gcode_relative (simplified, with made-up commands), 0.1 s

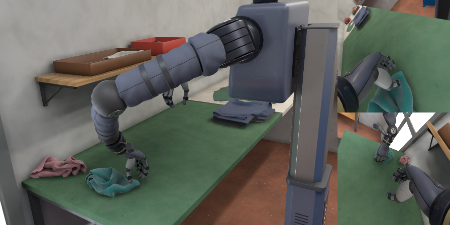R 427 -95 252, 0 -1 -100, 52 85 -1, 41, tips 15 19 124, 21 75 125, 4 75 125, -13 75 122, -28 77 110. L 459 177 31, 2 8 -100, 27 96 9, 39, tips 15 -20 124, 21 -74 125, 4 -74 125, -13 -75 122, -27 -77 109. Base. Camera -252 993 647, 53 -79 -32, -84 -54 -5

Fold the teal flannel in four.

T1 G91 G1 X0.0 Y0.0 Z0.0 A0.0 B0.0 C0.0 S41.2
T2 G91 G1 X0.0 Y0.2 Z-1.0 A0.0 B0.0 C0.0 S39.7
